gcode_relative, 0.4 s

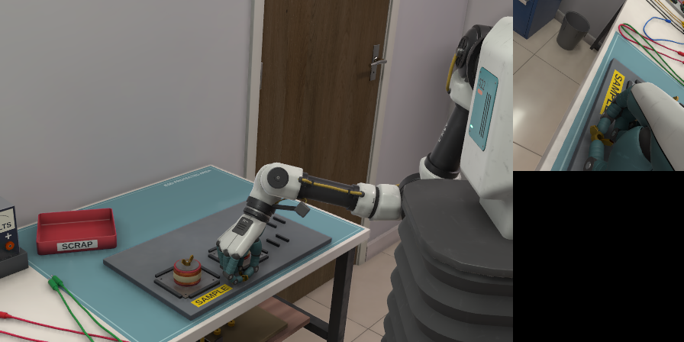R 427 -222 15, -3 2 -100, 64 76 0, 2, tips 18 34 106, 18 58 108, 6 43 71, -10 40 63, -21 40 57. Base. Camera 370 887 719, 3 -93 -38, -100 -6 5

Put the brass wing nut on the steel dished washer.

G91 G1 X-0.1 Y-0.6 Z18.0 A0.0 B0.0 C0.0 S0.0
M100 (middle) 0.1 0.2 -5.1
M100 (ring) 0.1 -0.1 -4.7
M100 (little) -0.5 0.1 -1.6
